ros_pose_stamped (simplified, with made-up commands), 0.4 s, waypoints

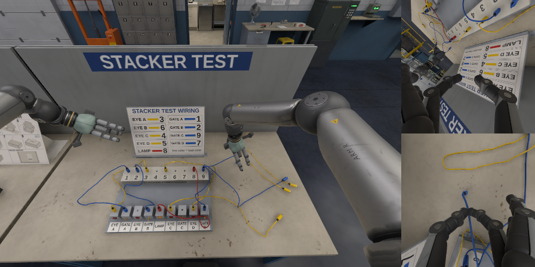R 644 -186 123, 10 -20 -97, -91 -41 0, 0, tips 0 -8 146, 23 78 145, 0 6 147, -23 87 141. L 615 364 314, 22 -72 -65, 61 62 -49, 23, tips 0 21 145, 23 -102 129, 0 -19 147, -23 -99 133. Base. Head 0 45. Camera 138 2 791, 70 0 -71, 0 -100 0
right_pose: {position: {x: 0.6443, y: -0.1858, z: 0.1232}, orientation: {x: 0.834, y: -0.539, z: 0.097, w: 0.060}}
right_gripper: {position: 0.0000}
right_thumb: {thumb_x: 0.0000, thumb_y: -0.0080, thumb_z: 0.1461}
right_index: {index_x: 0.0230, index_y: 0.0778, index_z: 0.1449}
right_middle: {middle_x: 0.0000, middle_y: 0.0062, middle_z: 0.1474}
right_ring: {ring_x: -0.0230, ring_y: 0.0868, ring_z: 0.1414}
left_pose: {position: {x: 0.6151, y: 0.3645, z: 0.3139}, orientation: {x: 0.259, y: 0.872, z: -0.348, w: 0.228}}
left_gripper: {position: 0.0228}
left_thumb: {thumb_x: 0.0000, thumb_y: 0.0211, thumb_z: 0.1448}
left_index: {index_x: 0.0230, index_y: -0.1024, index_z: 0.1291}
left_middle: {middle_x: 0.0000, middle_y: -0.0194, middle_z: 0.1466}
left_ring: {ring_x: -0.0230, ring_y: -0.0986, ring_z: 0.1327}
base: {forward: 0.0000, left: 0.0000, turn_left: 0.000}
head: {pan: 0.000, tilt: 0.786}

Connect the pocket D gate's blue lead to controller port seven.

right_pose: {position: {x: 0.6129, y: -0.1264, z: 0.0453}, orientation: {x: 0.838, y: -0.533, z: 0.096, w: 0.060}}
right_thumb: {thumb_x: 0.0000, thumb_y: 0.0157, thumb_z: 0.1325}
right_index: {index_x: 0.0230, index_y: 0.0778, index_z: 0.1448}
right_middle: {middle_x: 0.0000, middle_y: -0.0269, middle_z: 0.1262}
right_ring: {ring_x: -0.0230, ring_y: 0.0873, ring_z: 0.1411}
left_pose: {position: {x: 0.6152, y: 0.3646, z: 0.3139}, orientation: {x: 0.259, y: 0.872, z: -0.348, w: 0.228}}
left_gripper: {position: 0.0229}
left_thumb: {thumb_x: 0.0000, thumb_y: 0.0210, thumb_z: 0.1447}
left_index: {index_x: 0.0230, index_y: -0.1022, index_z: 0.1294}
left_middle: {middle_x: 0.0000, middle_y: -0.0195, middle_z: 0.1466}
left_ring: {ring_x: -0.0230, ring_y: -0.1020, ring_z: 0.1293}
base: {forward: 0.0001, left: 0.0001, turn_left: 0.000}
